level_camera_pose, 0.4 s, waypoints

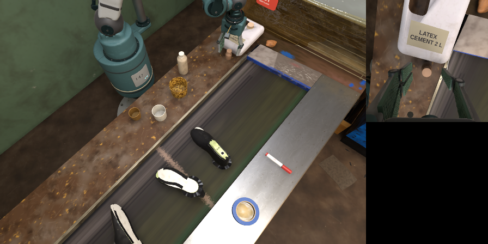R 197 967 916, 1 100 0, 88 -1 -47, 90. Camera 1040, -7 90 43, 100 8 0
R549742479501600500588499453090

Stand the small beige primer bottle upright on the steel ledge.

R549750479500600500588500453090
